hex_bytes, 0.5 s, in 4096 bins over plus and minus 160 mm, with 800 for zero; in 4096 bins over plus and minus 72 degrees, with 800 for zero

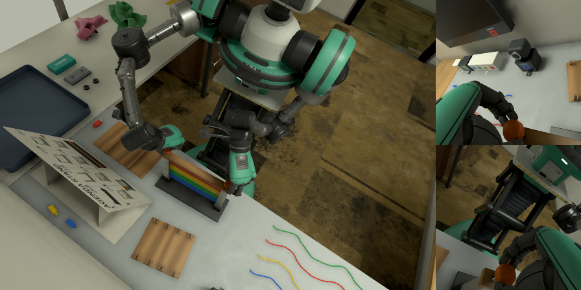R -48 745 437, 0 100 0, 64 0 77, 22, tips 16 28 124, 24 64 125, 6 66 125, -10 42 56, -22 42 51. L 157 746 324, 0 100 0, -21 0 98, 22, tips 16 -25 125, 24 -63 125, 7 -62 125, -10 -43 56, -22 -42 51. Base. Camera 990, 13 84 52, 99 -16 0

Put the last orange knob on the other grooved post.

8167EA8B580C8087FDEDB8008008008008008008008008008008008008008008007F6809895800800800ED1800800800800800800800800800800800800800800800800800800
